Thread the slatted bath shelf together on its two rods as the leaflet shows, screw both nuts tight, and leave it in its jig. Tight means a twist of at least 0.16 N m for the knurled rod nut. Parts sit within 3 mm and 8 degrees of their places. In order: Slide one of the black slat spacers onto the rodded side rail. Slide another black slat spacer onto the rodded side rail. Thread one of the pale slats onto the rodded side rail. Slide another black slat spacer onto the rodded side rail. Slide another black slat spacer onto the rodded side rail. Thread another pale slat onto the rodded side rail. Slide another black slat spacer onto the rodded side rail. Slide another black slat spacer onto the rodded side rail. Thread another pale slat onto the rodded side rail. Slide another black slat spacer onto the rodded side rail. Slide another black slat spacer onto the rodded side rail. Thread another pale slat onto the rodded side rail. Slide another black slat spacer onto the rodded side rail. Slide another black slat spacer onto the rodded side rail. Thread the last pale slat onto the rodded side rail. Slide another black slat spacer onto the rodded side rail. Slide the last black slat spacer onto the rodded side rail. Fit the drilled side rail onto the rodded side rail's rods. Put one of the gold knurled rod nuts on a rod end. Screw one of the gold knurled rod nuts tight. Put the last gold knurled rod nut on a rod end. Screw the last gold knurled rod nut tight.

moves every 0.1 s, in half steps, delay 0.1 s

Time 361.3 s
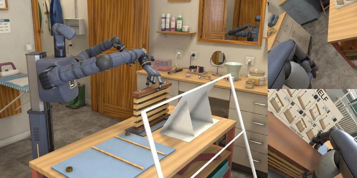C515 R529609667491599487577499437064t515507625i524585626m506586626r490542560l478540555e459564629 L494600791503600499402503518000t521456580i517453624m506456574r490460566l478461560e406584836

R500498500t500501500r500500504l500500503
R500482500r500500502l500500502
R498466499r500500502
R497458501r500500502
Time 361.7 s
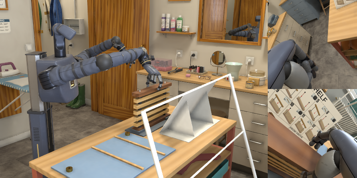C515 R529606667491599487577499437063t515507625i524585626m506586626r490541564l478540558e459563630 L494600791503600499402503518000t521456580i517453624m506456574r490460566l478461560e406584836

R497460501r500500502l501500501
R500474500r500499501
Rr500499501
hold
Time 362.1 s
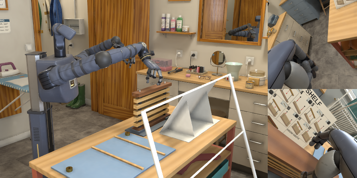C515 R529600667490599487577499437063t515507625i524585626m506586626r490540566l479540559e458561631 L494600791503600499402503518000t521456580i517453624m506456574r490460566l478461560e406584836

hold
R494486494t500507500i500492500m500491500
R486474485501498498500t500510500i500489500m500488500
R470476464t500510500i500490500
R454490443504496498500t500503499e474486418
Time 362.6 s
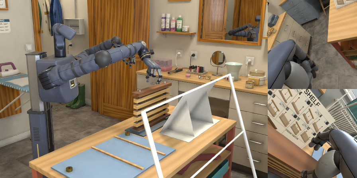C515 R527597665491599488578499437047t515514625i524577626m506577626r490540566l479540559e457559625 L494600792503600499402503518000t521456580i517453624m506456574r490460566l478461560e406584836

R439496425505494499500t500503500e460490393
R430498413505494499500t500500499i500498499m500498499e449498385
R424500407504496498500t501507499i499496499m500496498r500500498l500500499e440504384
R423502406504496498500t500501500i500499500m500499500r500501500l500500501e429508387
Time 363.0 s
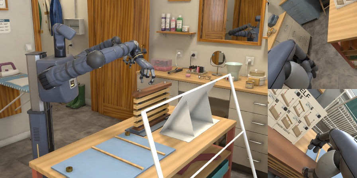C515 R514596649494599490580499440040t515518624i524573625m506574625r490540566l479540559e446558602 L494600791503600499402503518000t521456580i517453624m506456574r490460566l478461560e406584836

R420508407505494499500t500501500i500501500m500501500r500500501
R424522412505494499500m500502501r500500501
R441556431505494499500
R460592454505492499500i500501500
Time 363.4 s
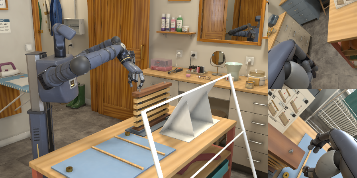C515 R498600630497600494582499444038t515520624i524573625m506573625r490540566l479539560e430564581 L494600791503600499402503518000t521456580i517453624m506456574r490460566l478461560e406584836

R477614475504494500500e467554458
R485620489503494499500e479548472
R486620492504494498500
R484620491506494497500
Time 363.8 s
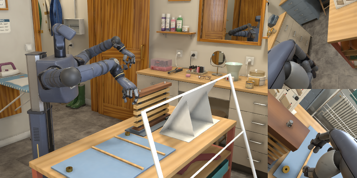C515 R493624626498600497585500448039t515520624i524574625m506574625r490540566l479539560e425576573 L494600791503600499402503518000t521456580i517453624m506456574r490460566l478461560e406584836

R487616490505496499500
R492608493504496498500e493544492
R495592497
R496574500
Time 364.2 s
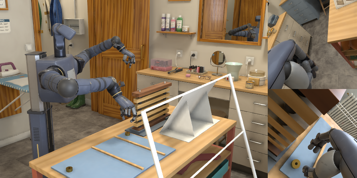C515 R491648624500600500587500451039t515520624i524574625m506574625r490540566l479540560e423586571 L494600791503600500402503518000t521456580i517453624m506456574r490460566l478461560e406584836

R498552499
R500534500
R500518500
hold
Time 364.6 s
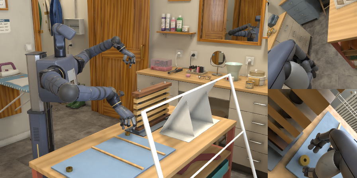C515 R491658624500600500587500451039t515520624i524574625m506574625r490540566l479540560e424590571 L494600791503600500402503518000t521456580i517453624m506456574r490460566l478461560e406584836

hold
hold
R500510500
R500522500
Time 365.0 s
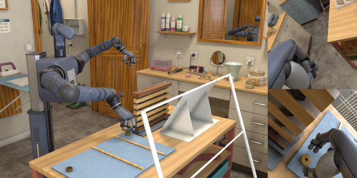C515 R491659624500600500587500451039t515520624i524574625m506574625r490540566l479540560e424591571 L494600791503600499402503518000t521456580i517453624m506456574r490460566l478461560e406584836

R498526499
R500520500t500504500i500497500m500496500
R500510500i500496501m500495500
Rm500495500
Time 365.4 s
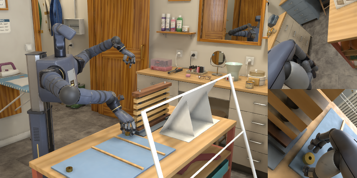C515 R491663624500600500587500451033t515523624i524572625m506571625r490540566l479539560e424593572 L494600791503600500402503518000t521456580i517453624m506456574r490460566l478461560e406584836

Rt500503500i500495500m500495500
Rt500503501i500493500m500495500
Ri500493500m500495500
Rt500504500i500494500m500495500
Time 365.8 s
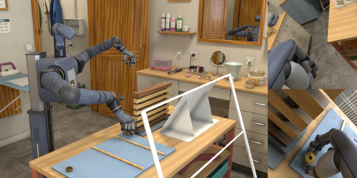C515 R491663624500600500587500451024t515525625i524565626m506565626r490540566l479540560e424593572 L494600791503600499402503518000t521456580i517453624m506456574r490460566l478461560e406584836

Rt500506500i500495500m500495500
Rt500503499i500497499m500499499
Rt500510497i499494498m500496498r500500498l500500499
Rt501518495i498491497m500493497r500500497l500500497
Rt502522493i498489496m500491496r500500497l501500497
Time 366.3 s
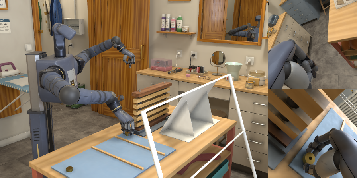C515 R491663624500600500587500451021t515526624i524563626m506563625r490540565l478540559e424593572 L494600791503600499402503518000t521456580i517453624m506456574r490460566l478461560e406584836

R500496500r500500497
R500484500i498488496m499490496r500500497l501501498
R500466500r500500497l501500498e499478497
R500442500r500500497l500500498
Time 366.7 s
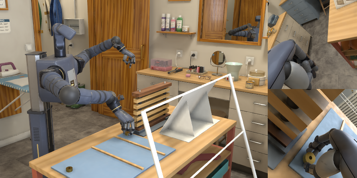C515 R491661624500600500587500451019t515528624i524563626m506562625r490540562l479540556e424591571 L494600791503600500402503518000t521456580i517453624m506456574r490460566l478461560e406584836

R500420500r500500497l500500498
R500398500
R500386500499498502500r500501497l500501498e485452494
R499394497499486502500e477458491
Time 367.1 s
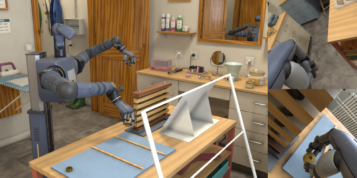C515 R491643624501600500587500451019t515528624i524563626m505562625r490540559l479540554e421582570 L494600791503600500402503518000t521456580i517453624m506456574r490460566l478461560e406584836

R499414495500474500500e466470487
R500442493500460500500r500501499l500501498e457482482
R500462493500448500500
R501470491500444500500
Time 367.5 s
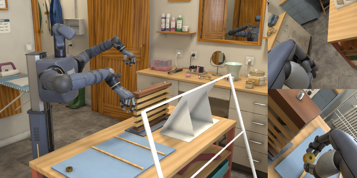C515 R491627623500600500596500472019t515528624i524563626m505562625r490541557l478541552e413578567 L494600791503600499402503518000t521456580i517453624m506456574r490460566l478461560e406584836

R500472493500444500500r499502499
R500472493500444500500
R500472493500442500500
R501472491500442500500
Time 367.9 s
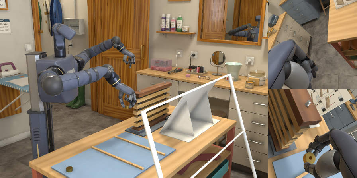C515 R491621622500600500599500513019t515528624i524563626m505562625r490543556l478542551e406580564 L494600791503600499402503518000t521456580i517453624m506456574r490460566l478461560e406584836

R501472491500444500500
R501472491500444500500
R500472493500442500500
R500472493500442500500e511492504
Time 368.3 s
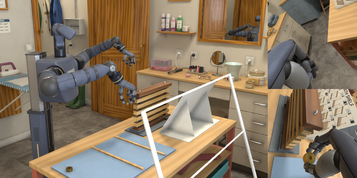C515 R491615620500600500585500552019t515528624i524563626m505562625r490543556l478542551e405580564 L494600791503600499402503518000t521456580i517453624m506456574r490460566l478461560e406584836

R500472493500442500500
R500472493500444500500
R500474493500444500500
R501474494500442500500
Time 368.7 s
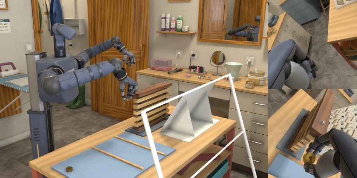C515 R491609618500600500557500582019t515528624i524563626m505562625r490543556l478542551e410579566 L494600791503600500402503518000t521456580i517453624m506456574r490460566l478461560e406584836

R501476494500442500500
R504476498500444500500
R504478500500444500500e549486526
R505480503500442500500
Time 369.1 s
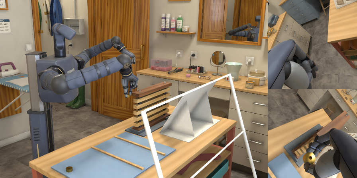C515 R491603617500600501518499598019t516528624i524563626m505562625r490543556l478542551e420578570 L494600791503600500402503518000t521456580i517453624m506456574r490460566l478461560e406584836

R509482505498444499500
R524480523497456501500t500520494
R543478546499470502500
R561488570500484500500
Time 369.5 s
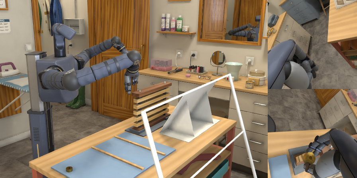C515 R495599621500600500482500598019t515528624i524562626m505562625r490543556l478542551e434575580 L494600791503600500402503518000t521456580i517453624m506456574r490460566l478461560e406584836

R572502586e572484575
R567506583
R555504569
R539504548
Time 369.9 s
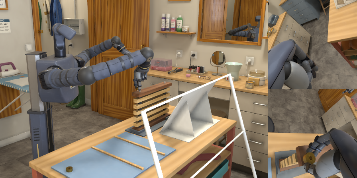C515 R509599637500600500478500597019t514528624i524562626m505562625r490543556l478542551e447573595 L494601791503600500402503518000t521456580i517453624m506456574r490460566l478461560e406584836

R526504531
R513500514
hold
R498498499
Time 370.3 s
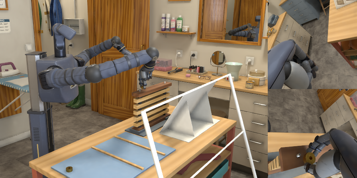C515 R514600643500600500478500597019t514528624i524562626m505562625r490543556l478542551e451573600 L494600791503600500402503518000t521456580i517453624m506456574r490460566l478461560e406584836

hold
R498500499t502520494
R491502499
R482502499
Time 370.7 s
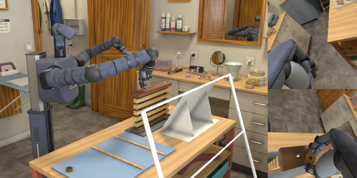C515 R513600643500600500478500598019t514528624i524562626m505562625r490543556l478542551e450573599 L494600791503600499402503518000t521456580i517453624m506456574r490460566l478461560e406584836

R477502496
R477502496
R483502497
R491504499
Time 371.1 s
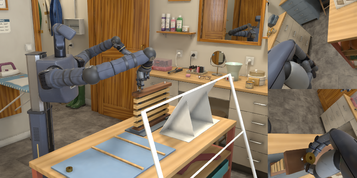C515 R509600643500600500478500598019t515528624i524562626m505562625r490543556l478542551e447574594 L494600791503600499402503518000t521456580i517453624m506456574r490460566l478461560e406584836

R497504501
R498506499e501496498
R498506499e501496498
R498508499e499502497
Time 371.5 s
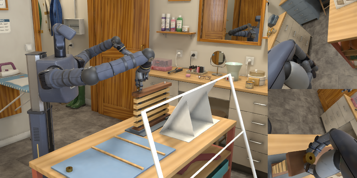C515 R508602643500600500478500598019t515528624i524562626m505562625r490543556l478542551e447574594 L494600791503600499402503518000t521456580i517453624m506456574r490460566l478461560e406584836

R500508500500500500500e500502500
R500508500
R500506500
hold
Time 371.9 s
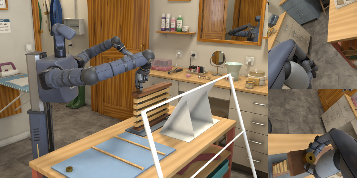C515 R508603643500600500478500598019t515528624i524562626m505562625r490543556l478542551e446575593 L494600791503600500402503518000t521456580i517453624m506456574r490460566l478461560e406585836

R500504500
hold
hold
R500502500500518500500
R500502500500540500500t503518495m501492497
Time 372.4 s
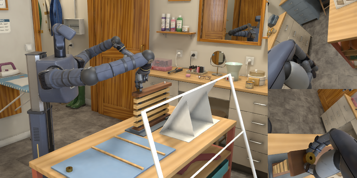C515 R508603643500600500479500598019t515527624i524562625m505562625r490543556l478542551e445575592 L494600791503600499402503518000t521456580i517453624m506456574r490460566l478461560e406584836

R500502500500566500500i498490497
R500502500500584500500t503517496m500493497e444488444
R500502500500596500500t502516496i498491497
R500502500500602500500m499494497
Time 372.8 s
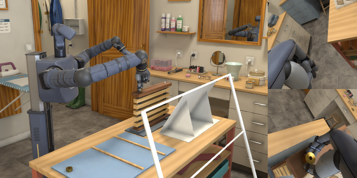C515 R508603643500600499538501592020t515527625i524562626m506562625r490543556l478542551e435573582 L494600791503600499402503518000t521456580i517453624m506456574r490460566l478461560e406584836

R500502500503600499500t502515496e448454474
R500502500503596499500
R500502500500594500500t502516496
R502502501500594500500
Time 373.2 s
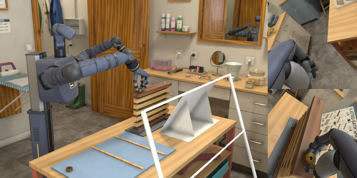C515 R508604642500600500585500553020t515527624i524562625m506562625r490543556l478542551e427563579 L494600791503600499402503518000t521456580i517453624m506456574r490460566l478461560e406585836

R502502501500594500500e505444531
R502502501500600500500
R502502501498608499500
R502502501498612499500e546448580
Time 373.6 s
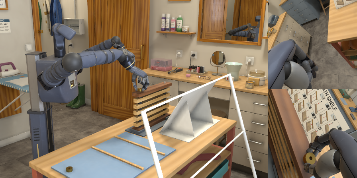C515 R508604642500600501599500484020t514527624i524562625m506562625r490543556l478542551e430552588 L493600791503600500402503518000t521456580i517453624m506456574r490460566l478461560e406584836

R502502501499616502500
R502502501499612502500e553466596
R502502501497602501500t504515496i499492498e547472594
R499502502497584501500t502507498i499496499m500497499
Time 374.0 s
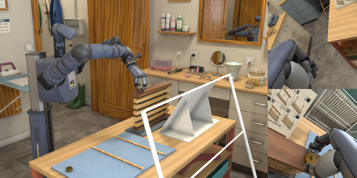C515 R509604642500600501556501417020t514527624i524562625m506562625r490543556l478542551e440544606 L494600791503600500402503518000t521456580i517453624m506456574r490460566l478461560e406584836

R499502502499564502500t501500500i500501500m500500501
R502502501499540502500t500498500i500501500m500501500
R502502501499518502500t500497500i500503500m500502500
Rt501497500i500504500m500504499
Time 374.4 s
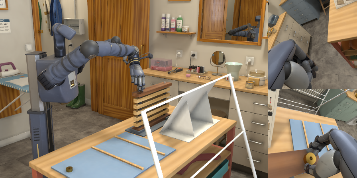C515 R509604642500600500520500402024t513525625i524563626m506564625r490543556l478542551e445545613 L494600791503600500402503518000t521456580i517453624m506456574r490460566l478461560e406584836

Rt501496500i500507500m500506500r500498502l500499502
Rt501498500r500499504l500499503
Rt501500500r500498507l501498506
Rl501499504
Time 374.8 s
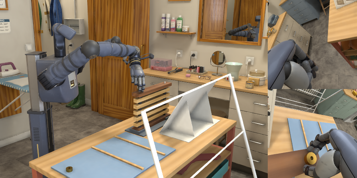C515 R509604642500600500519500402033t515522624i524570626m506570625r490542559l478541553e445545614 L494600791503600499402503518000t521456580i517453624m506456574r490460566l478461560e406584836

Rr500500504
Rm501500500r500500502l500500502
Rr500500502
R500500500500492500500r500500502l500500502
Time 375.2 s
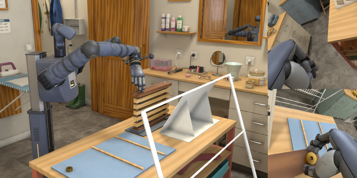C515 R509604642500600500519500402033t515523624i524571626m506570625r490541564l478540558e445545614 L494600791503600499402503518000t521456580i517453624m506456574r490460566l478461560e406584836

R500500500500476500500r500500502e486492485
R498500499500454500500
R498500499500430500500r500499501l501500501
R498498499503410499500e456506424
